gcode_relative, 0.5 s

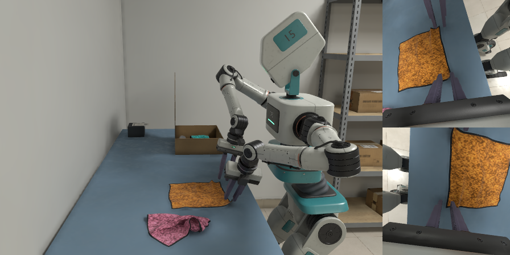R 348 -3 37, 24 0 -97, 97 2 24, 24. L 344 206 40, 23 -45 -87, -97 -2 -24, 24. Base. Camera 527 1413 611, -2 -97 -24, -100 2 0

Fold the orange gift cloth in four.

T1 G91 G1 X3.2 Y-2.1 Z14.0 A0.0 B2.5 C0.0 S27.3
T2 G91 G1 X5.5 Y18.2 Z23.7 A5.0 B7.1 C13.6 S26.9
